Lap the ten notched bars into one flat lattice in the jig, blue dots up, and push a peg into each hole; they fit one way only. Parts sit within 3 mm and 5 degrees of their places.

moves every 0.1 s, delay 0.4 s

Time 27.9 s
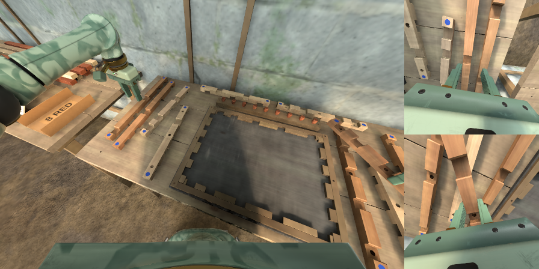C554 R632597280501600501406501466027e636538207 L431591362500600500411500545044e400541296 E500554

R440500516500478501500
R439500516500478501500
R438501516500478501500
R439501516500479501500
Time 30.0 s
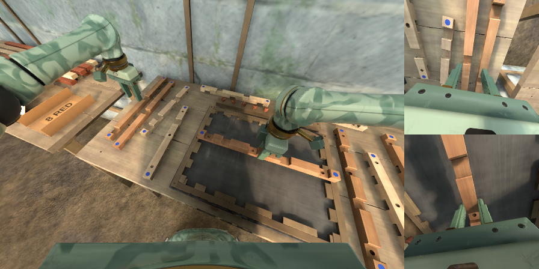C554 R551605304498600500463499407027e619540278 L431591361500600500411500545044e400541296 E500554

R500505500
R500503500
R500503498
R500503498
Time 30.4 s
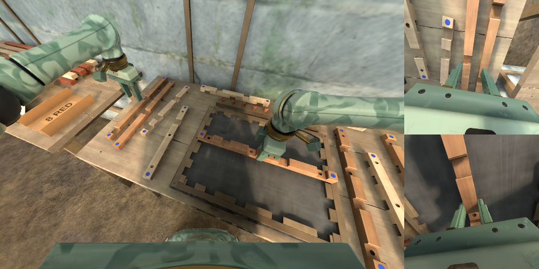C554 R551607304498600500463499407027e619541278 L431591361500600500411500545044e400541296 E500554

R500503499
R500504499500500499500
R500504500
R499503500
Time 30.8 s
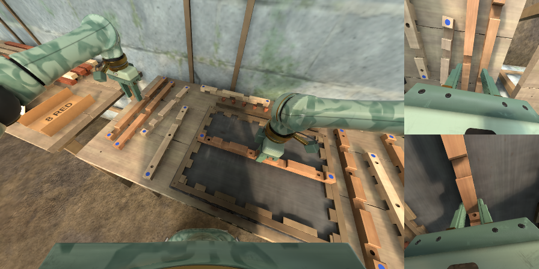C554 R551609304499600500464500407027e619542278 L431591361500600500411500545044e400541296 E500554

hold
hold
R500500499500500500512
hold
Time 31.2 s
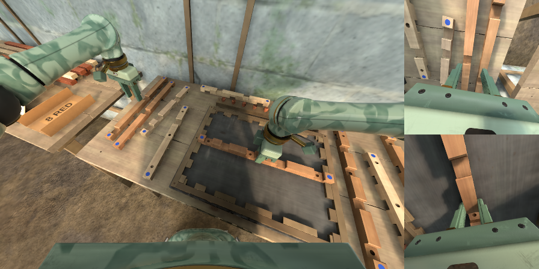C554 R551611304500600500464500407027e618543279 L431591361500600500411500545044e400541296 E500554

hold
R500498499
R500493499
R501486500
R503478502
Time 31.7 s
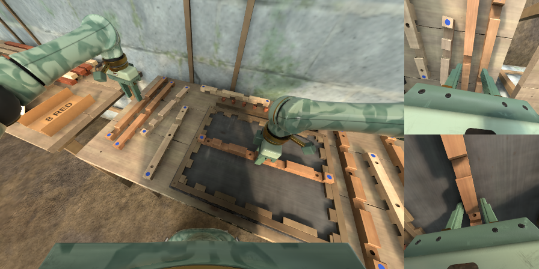C554 R551611304500600500464500407039e618543279 L431591361500600500411500545044e400541296 E500554

R506472504
R512474508
R519481513501500499500
R526489518502501499500
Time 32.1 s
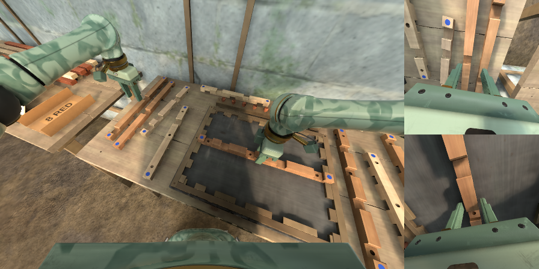C554 R551607304500600500464500407039e619540278 L431591361500600500411500545044e400541296 E500554

R532494524503501499500
R538498529504501498500
R544500533505501497500
R548500535505501497500
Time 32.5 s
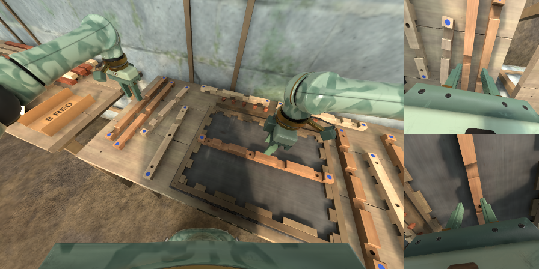C554 R558597309500600501463501407039e623536273 L431591361500600500411500545044e400541296 E500554

R550500536505500498500
R549500536506500498500
R549500536506501497500
R549500536506501497500
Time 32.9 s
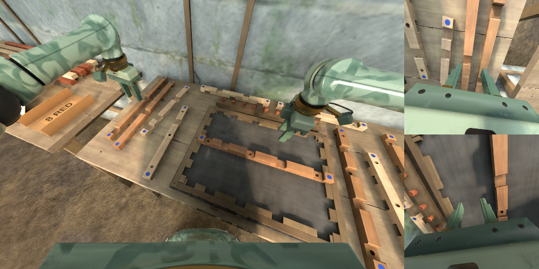C554 R576596322503600507462507408039e627537267 L431591361500600500411500545044e400541296 E500554

R548501536506501497500
R547502535505501497500e495501508
R544505533505501498500
R538511529504501498500
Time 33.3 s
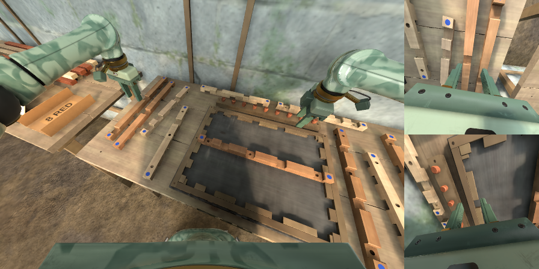C554 R598596338506599514462515409039e628539265 L431591361500600500411500545044e400541296 E500554

R530516523503500498500
R520515515
R510511508
R504505504
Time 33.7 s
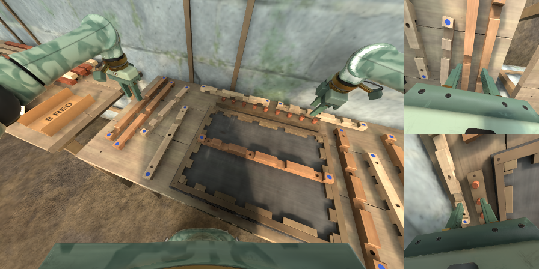C554 R619599352509598520461522411039e625541270 L431591361500600500411500545044e400541296 E500554

hold
hold
hold
hold
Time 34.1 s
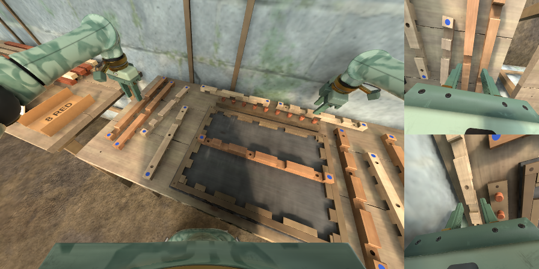C554 R627605357510597521461523411039e622543274 L431591361500600500411500545044e400541296 E500554

hold
R501504502
R502510504
R501514504
R501515503
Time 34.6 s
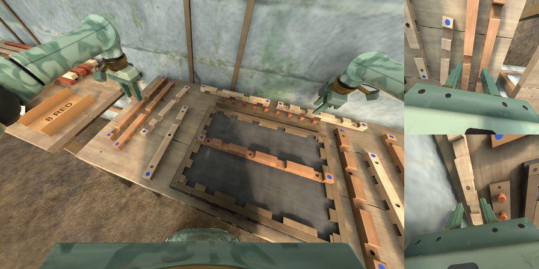C554 R627605358510597522461524411039e622543274 L431591361500600500411500545044e400541296 E500554

R501515502
R500512501500500500500
R500507499
hold
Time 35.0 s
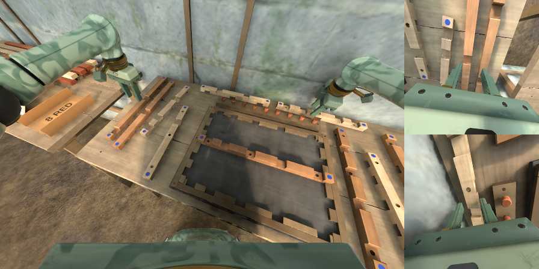C554 R627611359510597521461524411039e620546276 L431591361500600500411500545044e400541296 E500554

hold
R500499500500500500460
R500499500
hold
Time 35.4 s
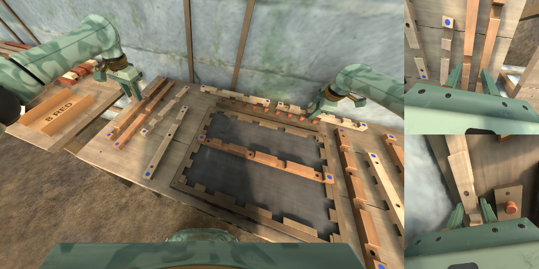C554 R627614360510597521461524411039e619548276 L431591361500600500411500545044e400541296 E500554

hold
hold
hold
hold
hold
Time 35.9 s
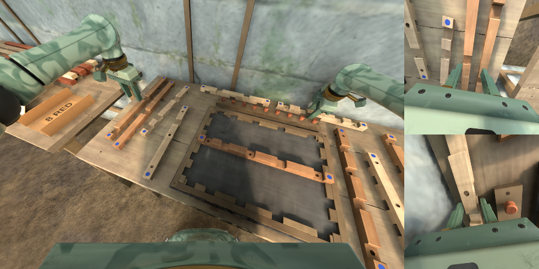C554 R627614360510597522461524411030e619547277 L431591361500600500411500545044e400541296 E500554

R500495499
R500487499
R499475500
R497466498500501500500
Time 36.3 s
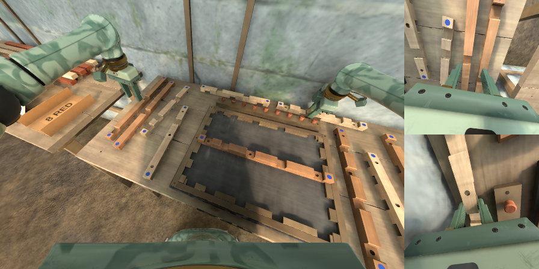C554 R627614360510597521461523411029e619547277 L431591361500600500411500545044e400541296 E500554

R489466496500502500500
R479473493499504500500e503485497
R470483490499508501500e502488499
R461492488498513502500e499492501
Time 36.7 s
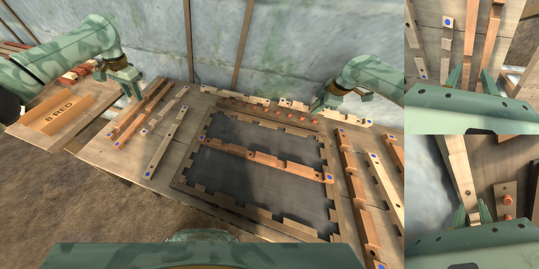C554 R627604359510597521461523411027e621544275 L431591361500600500411500545044e400541296 E500554

R452499485497518502500e495494507
R445501483497523503500
R442502482497525503500
R441502482497525504500
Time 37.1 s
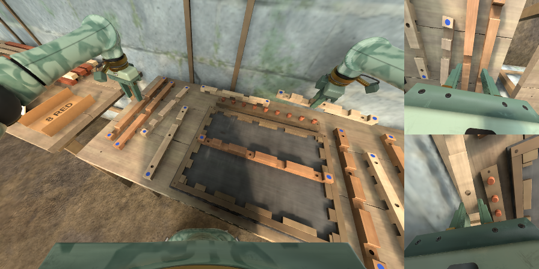C554 R614596356511598519449522417027e622539275 L431591361500600500411500545044e400541296 E500554

R441501482497525504500
R441501482497525504500
R440502482498525504500
R440502482498525504500
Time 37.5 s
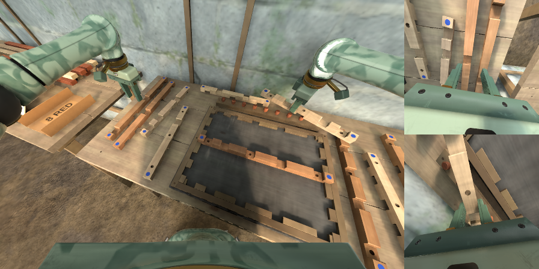C554 R589597349513599511422517440027e617536280 L431591361500600500411500545044e400541296 E500554

R440501482499526505500
R439501482499526505500e471489519
R441501483500525504500e469489518
R441501483500525504500e467491517
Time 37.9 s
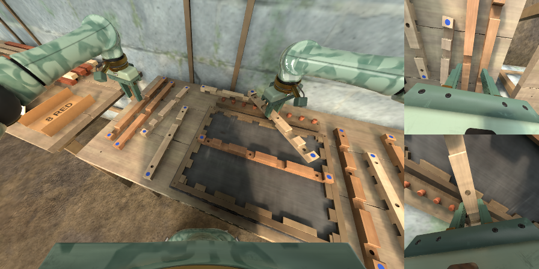C554 R563598342510599504404511474027e608533288 L431591361500600500411500545044e400541296 E500554

R442503484500523505500
R444506485501520504500
R450509486501514503500
R459510488500508502500
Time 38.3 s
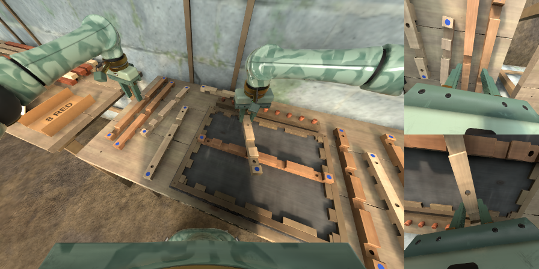C554 R536598335505600501401505514027e594529297 L431591361500600500411500545044e400541296 E500554

R471509492
R483506495
R493502498
R498500499
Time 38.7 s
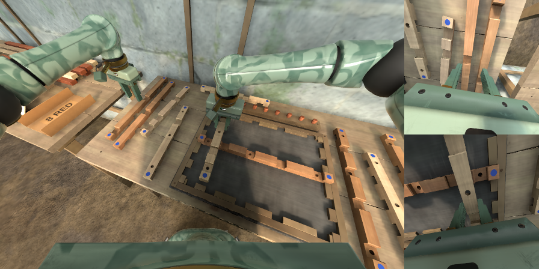C554 R515602330501600501407501536027e579529302 L431591361500600500411500545044e400541296 E500554

hold
hold
hold
hold
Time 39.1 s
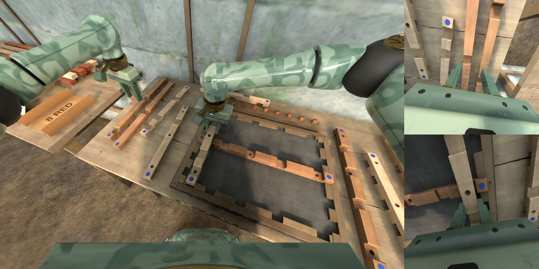C554 R510604329501600501407500536027e575530303 L431591361500600500411500545044e400541296 E500554

hold
R500498499
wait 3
R500500499
R500503499501501501500
R499505500
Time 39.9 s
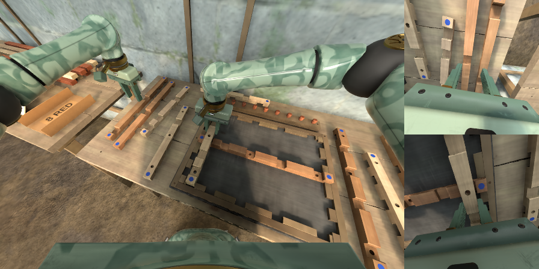C554 R510604328501600501407500536027e575530303 L431591361500600500411500545044e400541296 E500554

R500505500
R500504499
R500504499500500501500
R500504500
R500504500
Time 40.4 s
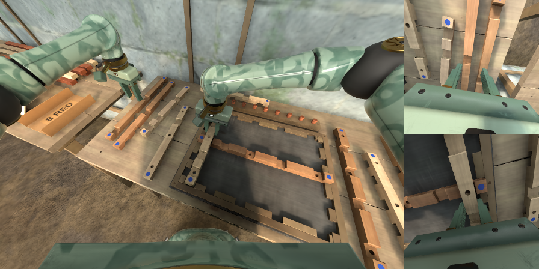C554 R510606329500600502407499537027e575531303 L431591361500600500411500545044e400541296 E500554

R499503499
R499503499
R500504499499500500500
R500505500
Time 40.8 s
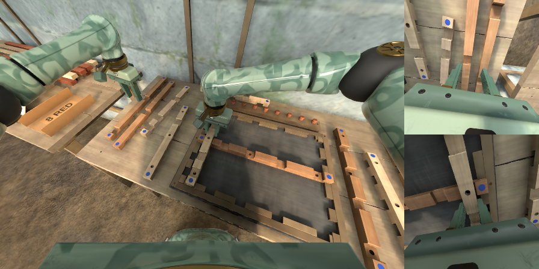C554 R510608329499600502407498537027e576533303 L431591361500600500411500545044e400541296 E500554

R500504500499500501500
R501502500
R501500499500500500500
hold
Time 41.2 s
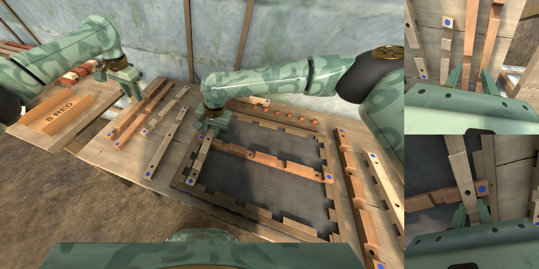C554 R509610329499600501407499537027e575534304 L431591361500600500411500545044e400541296 E500554

hold
R500500500500500500513
R500499500
hold
R500498499
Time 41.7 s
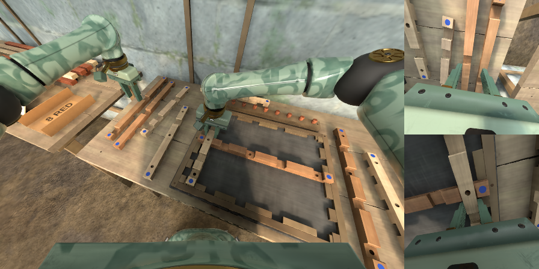C554 R510611329498600500407498537027e576535304 L431591361500600500411500545044e400541296 E500554

R500493499
R501486499
R504476498
R509470495
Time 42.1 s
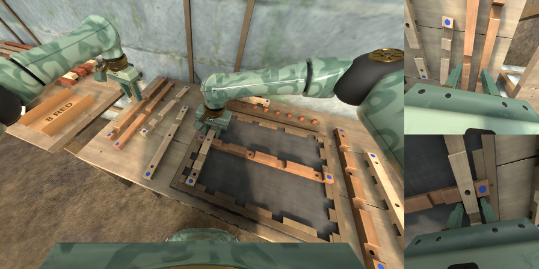C554 R509611329498600500407498537040e576535304 L431591361500600500411500545044e400541296 E500554

R519474492
R529482488
R540491484
R549497480
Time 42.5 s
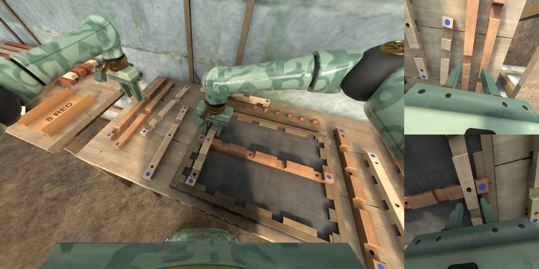C554 R511603328498600500407498537040e579528302 L431591361500600500411500545044e400541296 E500554

R554500478499500499500
R557501477
R557501477
R557501476499500499503
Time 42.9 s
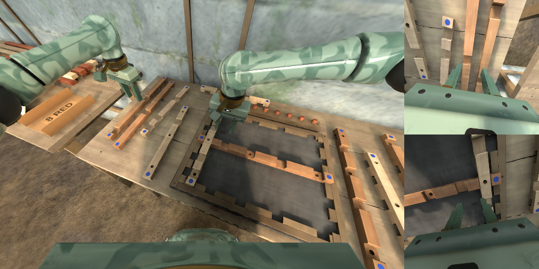C554 R525596322498600501407498537040e595524296 L431591361500600500411500545044e400541296 E500554

R557501476
R557501477
R557501477
R557501477
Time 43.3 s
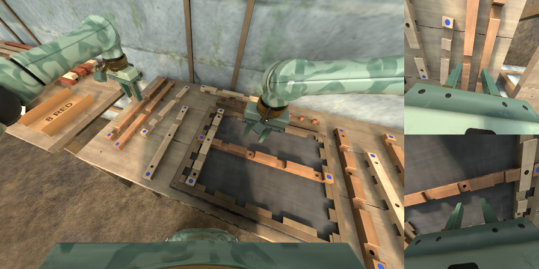C554 R550596312498600500407498537042e617526279 L431591361500600500411500545044e400541296 E500554

R558501477
R558501477
R557501477500499498500
R557502478
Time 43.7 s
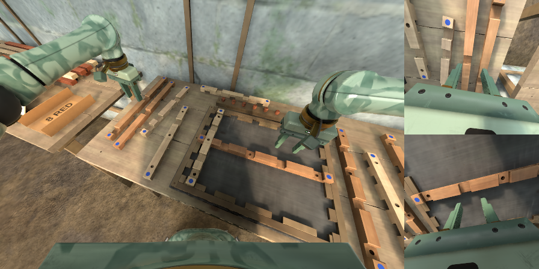C554 R575597302499600500407499537043e633531254 L431591361500600500411500545044e400541296 E500554

R556505478
R553509479e496515456
R545516483e495513468
R535522486e495511478
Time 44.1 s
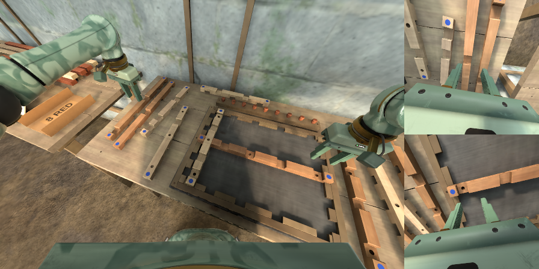C554 R600597292499600500407499536043e638539227 L431591361500600500411500545044e400541296 E500554

R523519491
R513514495
R506507498
hold
